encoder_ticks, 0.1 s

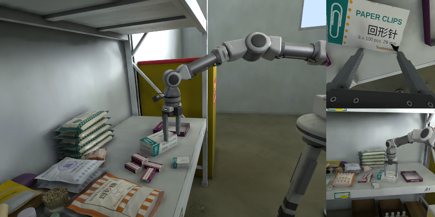R joints -5 74 30 43 -34 67 -129, 683 171 566, 5 -4 -100, -38 -92 2, 72. Torso joints 19. Camera 481 860 876, 31 -91 -26, -95 -31 -6
1986,2890,2385,2538,1656,2807,575,72,19

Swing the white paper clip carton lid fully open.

1943,2947,2369,2426,1650,2888,555,67,18
